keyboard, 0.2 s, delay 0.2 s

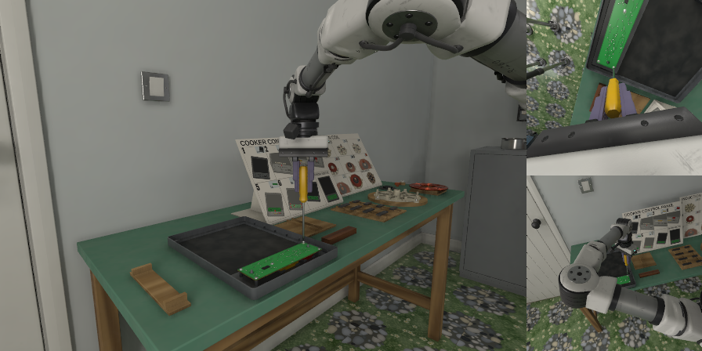R 94 138 682, 0 100 0, -98 0 22, 19. Base. Camera 299, 0 16 99, 100 2 0

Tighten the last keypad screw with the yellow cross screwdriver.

> d2 s2 e24 x9
